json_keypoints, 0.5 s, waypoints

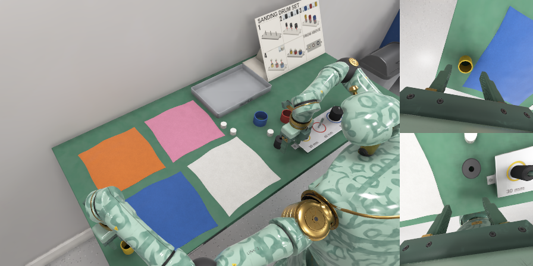R 390 8 89, 0 -1 -100, 0 -100 1, 65. L 434 660 87, 0 -1 -100, 17 -99 1, 59. Base. Camera 27 675 958, 53 -38 -76, -58 -82 0
{"right": {"points": [389.7, 8.3, 209.1, 389.8, 50.3, 88.8, 389.6, -35.0, 89.3]}, "left": {"points": [433.4, 661.3, 206.9, 440.6, 621.3, 87.3, 427.4, 699.1, 86.5]}, "base": [0.0, 0.0, 0.000]}

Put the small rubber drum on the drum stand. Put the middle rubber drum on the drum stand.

{"right": {"points": [435.5, -9.6, 201.0, 435.6, 32.4, 80.8, 435.4, -52.9, 81.3]}, "left": {"points": [430.1, 661.2, 181.9, 437.2, 621.2, 62.3, 424.0, 698.9, 61.5]}, "base": [0.0, -0.1, 0.000]}
